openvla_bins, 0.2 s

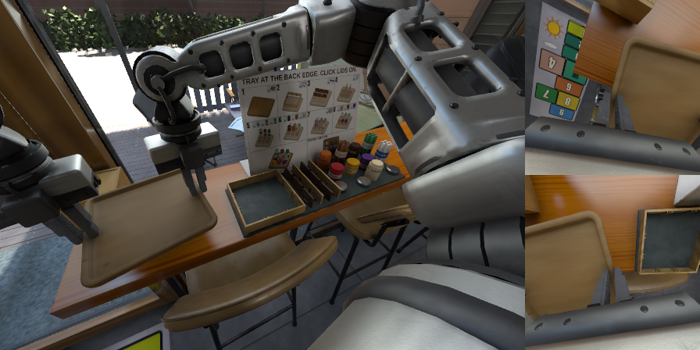R -133 25 391, -1 77 64, 83 -36 44, 10. L -290 93 309, 1 76 65, 83 -37 43, 10. Base. Head -34 40. Camera 412, 0 -76 -64

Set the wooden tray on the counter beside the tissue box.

128 128 128 128 128 128 0 128 128 128 128 128 128 0 129 128 114 128 128
